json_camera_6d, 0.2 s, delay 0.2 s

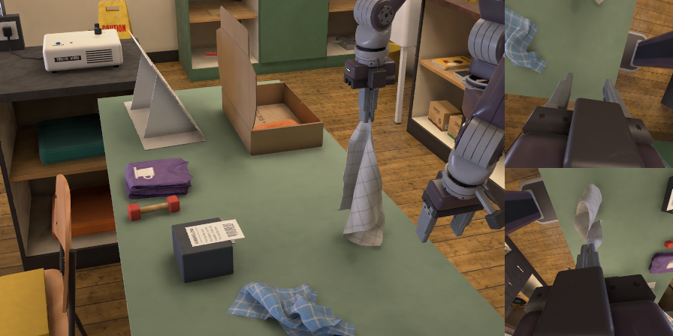R 246 -114 1317, 2 88 47, -97 14 -22, 2. L 340 112 1108, -6 68 73, 97 -15 22, 59. Base. Camera 815, -1 -89 -47
{"right": {"position": [0.246, -0.114, 1.317], "rotation": [0.258, 0.453, -0.854, -0.966, 0.137, -0.219], "gripper": 0.002}, "left": {"position": [0.340, 0.112, 1.108], "rotation": [-0.253, -0.718, 0.648, 0.966, -0.146, 0.215], "gripper": 0.059}, "base": [0.000, 0.000, 0.000]}

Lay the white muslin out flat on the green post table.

{"right": {"position": [0.245, -0.114, 1.317], "rotation": [0.257, 0.452, -0.854, -0.966, 0.137, -0.219], "gripper": 0.004}, "left": {"position": [0.340, 0.111, 1.109], "rotation": [-0.253, -0.719, 0.647, 0.966, -0.146, 0.215], "gripper": 0.059}, "base": [0.000, -0.061, 0.000]}
